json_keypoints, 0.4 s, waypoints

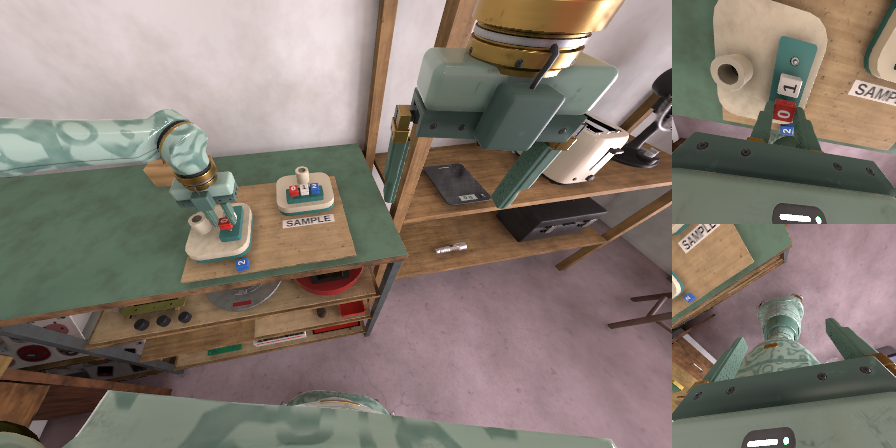R 334 -100 343, 0 0 -100, 0 -100 0, 110. L 474 301 99, 0 0 -100, 25 -97 0, 27. Base. Camera 143 6 507, 64 5 -77, 7 -100 0
{"right": {"points": [333.8, -100.3, 462.6, 333.6, -35.3, 342.6, 333.7, -165.3, 342.6]}, "left": {"points": [474.6, 300.4, 218.6, 480.4, 277.7, 98.5, 468.4, 323.6, 98.6]}, "base": [0.0, 0.0, 0.000]}

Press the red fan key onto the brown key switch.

{"right": {"points": [333.6, -100.4, 462.7, 333.4, -35.4, 342.7, 333.5, -165.4, 342.6]}, "left": {"points": [473.9, 299.6, 203.6, 476.4, 290.3, 83.5, 471.2, 310.1, 83.6]}, "base": [0.1, -0.5, 0.000]}
